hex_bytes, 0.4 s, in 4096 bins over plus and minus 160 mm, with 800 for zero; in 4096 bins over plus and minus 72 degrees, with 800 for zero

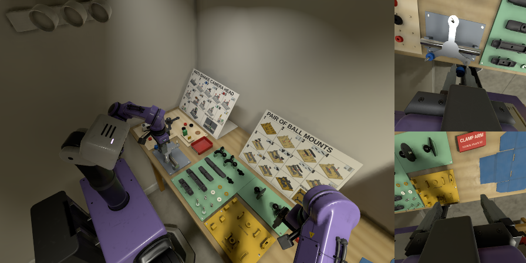R 261 583 152, 0 100 0, 61 0 -79, 94. L -181 675 567, 0 100 1, 61 1 -79, 21. Base. Camera 811, -1 70 71, 100 2 0

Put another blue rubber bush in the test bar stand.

80080080080080080000080186C848800800800D06800800800
